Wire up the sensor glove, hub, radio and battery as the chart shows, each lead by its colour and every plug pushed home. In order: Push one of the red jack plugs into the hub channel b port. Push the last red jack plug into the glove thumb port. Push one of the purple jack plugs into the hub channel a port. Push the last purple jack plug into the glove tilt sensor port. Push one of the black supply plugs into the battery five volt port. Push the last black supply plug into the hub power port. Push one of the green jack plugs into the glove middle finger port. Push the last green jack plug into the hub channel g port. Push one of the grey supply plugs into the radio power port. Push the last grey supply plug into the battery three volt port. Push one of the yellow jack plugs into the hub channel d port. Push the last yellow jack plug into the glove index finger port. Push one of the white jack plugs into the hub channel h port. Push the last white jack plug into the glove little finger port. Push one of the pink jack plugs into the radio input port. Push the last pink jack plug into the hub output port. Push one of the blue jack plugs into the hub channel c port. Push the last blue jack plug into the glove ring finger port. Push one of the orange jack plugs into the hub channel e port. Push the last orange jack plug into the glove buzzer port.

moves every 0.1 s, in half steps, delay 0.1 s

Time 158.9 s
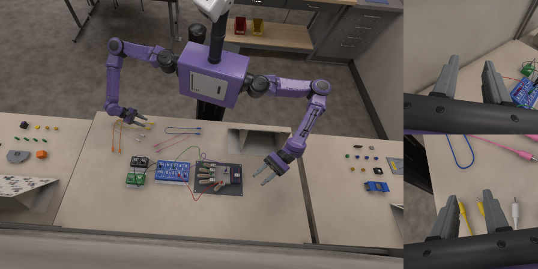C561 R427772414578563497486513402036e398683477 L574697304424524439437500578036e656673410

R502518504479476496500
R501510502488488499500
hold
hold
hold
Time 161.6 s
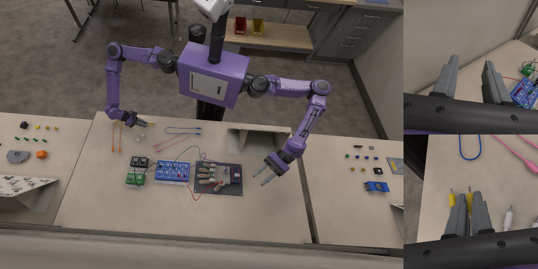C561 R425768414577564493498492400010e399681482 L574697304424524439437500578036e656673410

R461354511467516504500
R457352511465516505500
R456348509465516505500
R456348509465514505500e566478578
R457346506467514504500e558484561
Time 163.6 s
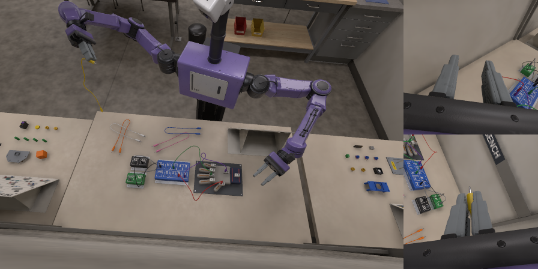C561 R396642409544535417473417451010e415672507 L574697304424524439437500578036e656673410

R492488414480512505500e463524462
R491492403483512506500e463514457
R490494390483510506500e458510446
R490496375485510507500e451510430
R490496362485510507500e444512411
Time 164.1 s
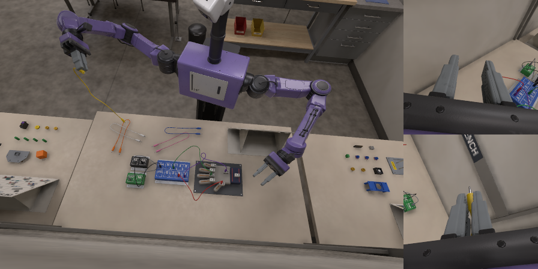C561 R394640385535524409474410466010e406675495 L574697304424524439437500578036e656673410

R490496351485508507500e446508395
R489498345488508508500
R490498342488508508500
R490498342490508507500
R490498342490508507500
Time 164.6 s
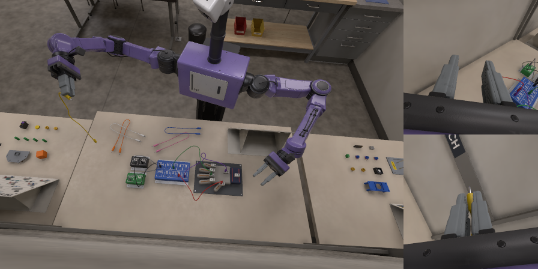C561 R392639350529518406477406475010e396676469 L574697304425524439437500578036e656673410

R490500342493506508500
R490500342493506510500
R491502344493506510500
R495504349494504511500
R502504354496504511500
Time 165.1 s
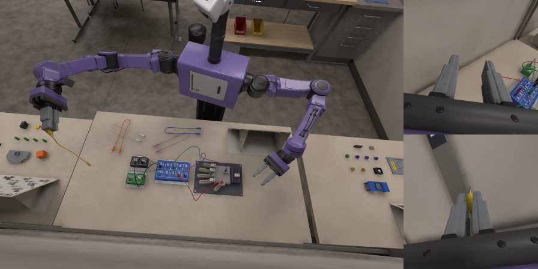C561 R390639315525515404483403480010e397673437 L574697304425524439437500578036e656673410

R516504365497504512500
R532506376497502512500
R546508389498502514500
R560506400499500513500
R572508411500500515500
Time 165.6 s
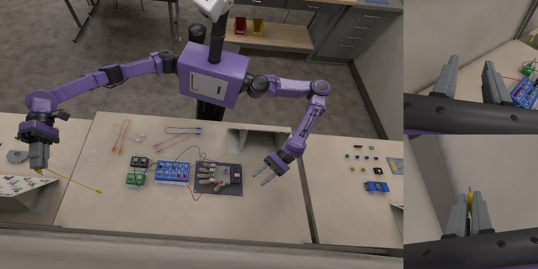C561 R397640288524516404493402482010e411667412 L574697304425524439437500578036e656673410

R582508419502498514500
R593510429503498516500
R607510441503496516500
R624512455504496518500
R635512468505494520500
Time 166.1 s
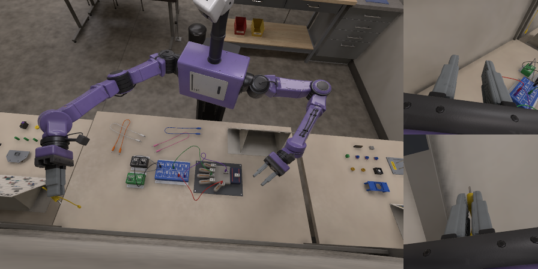C561 R416642273524520405504402480010e425663400 L574697304424524439437500578036e656673410

R637512478505494522500
R633514484505492522500
R622520489505492522500
R607530493506492524500
R592554496507490525500
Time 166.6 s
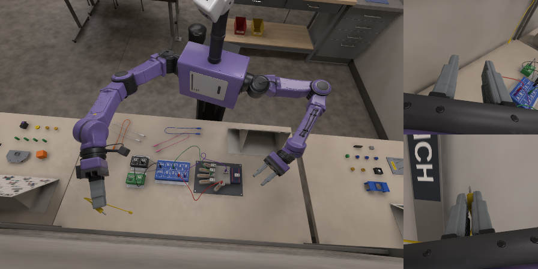C561 R448647268524529407524406477010e429661398 L574697304424524439437500578036e656673410

R581578499507490525500
R571608503508488527500e495532494
R566630510510488526500
R554646522511488528500
R542650540510488531500
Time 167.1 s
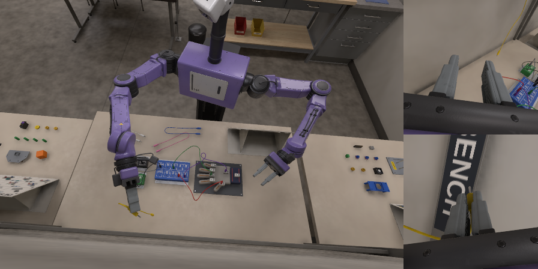C561 R465671270525540412546415474010e428667397 L574697304424524439437500578036e656673410

R526648572510486533500
R513644602510486533500
R505642623511486534500e425522567
R501638633511486534500e432520568
R499632634512484536500e442518566
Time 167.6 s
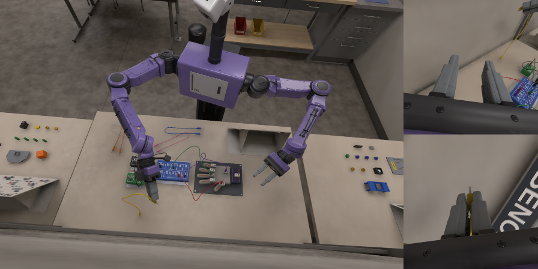C561 R469702289522551417567430475010e413673409 L574697304424524439437500578036e656673410

R497630633513484538500e451518562
R492626629514484540500e459520556
R490624623514484540500
R492618609514484540500
R497616591513484538500
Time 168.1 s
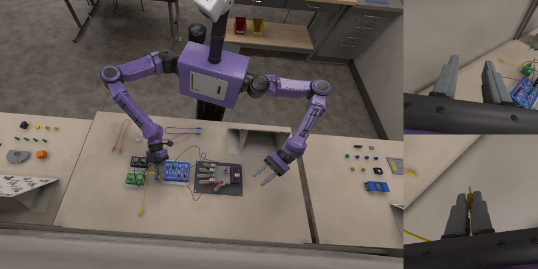C561 R467731319515564424587456480010e404677421 L574697304424524439437500578036e656673410

R502610567513484538500
R504606547514484535500e513518476
R501600526515486533500
R498596514516488530500
R496586506515488528500
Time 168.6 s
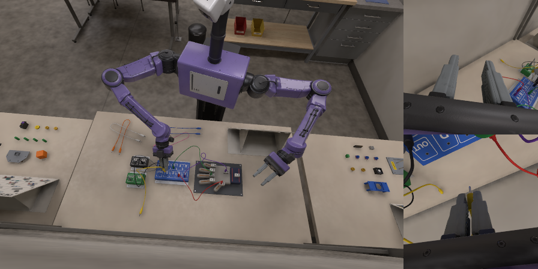C561 R468755331504574432598484488010e407680416 L574697304424524439437500578036e656673410

R497576503514488527500
R497558503508492518500e525514469
R499542503504496509500e513522485
R499522503
hold
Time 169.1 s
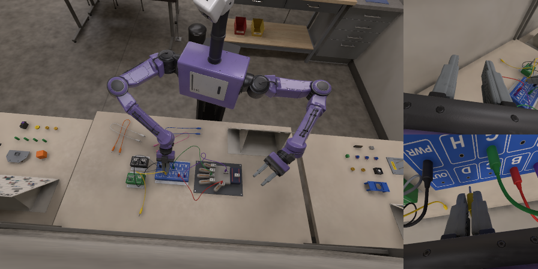C561 R467770332497579438600500494010e412684409 L574697304424524439437500578036e656673410

hold
R500500500
hold
hold
R500502500
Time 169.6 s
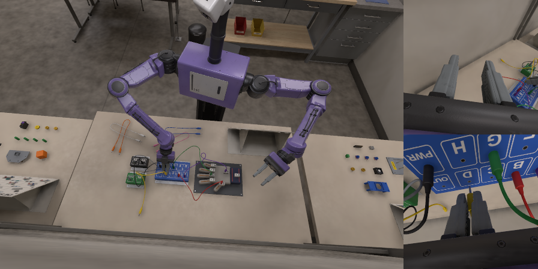C561 R467771332497579438600500494010e412684410 L574697304424524439437500578036e656673410

hold
hold
hold
hold
hold
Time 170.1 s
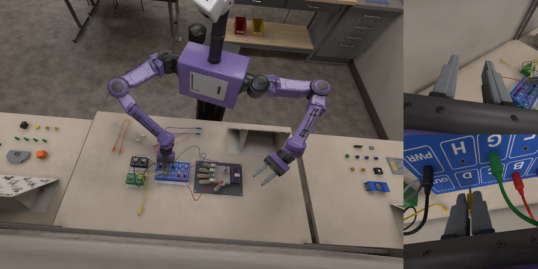C561 R467771332497579438600499494010e412684409 L574697304424524439437500578036e656673410

hold
R500504500
R500508500
R500512500
R500510500
R500510500
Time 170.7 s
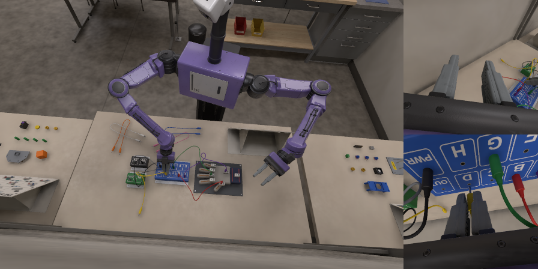C561 R467773332497579438600500494010e412685409 L574697304424524439437500578036e656673410

R500510500
hold
hold
hold
R500512500
